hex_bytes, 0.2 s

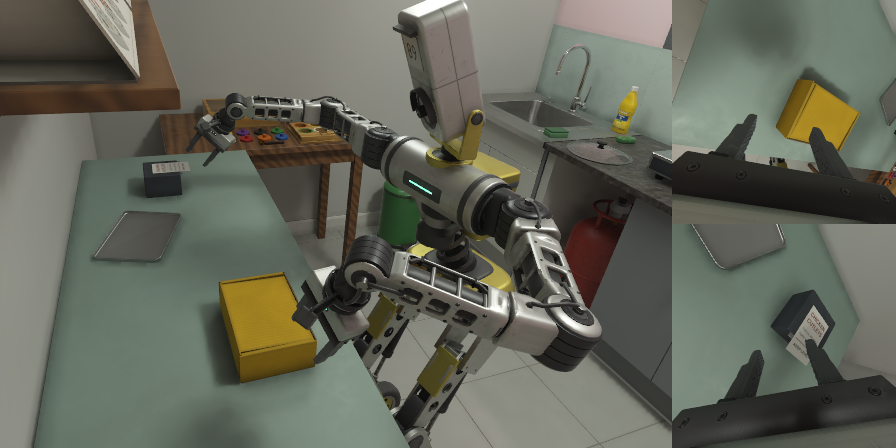R -385 597 1422, -59 80 7, -78 -59 18, 56. L -2 561 610, -35 90 27, -51 -42 75, 70. Base. Camera 742, 4 49 87, 100 -7 0

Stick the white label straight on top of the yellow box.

5DB8D28B56C488652C7DF8008008008008008005D7800800800
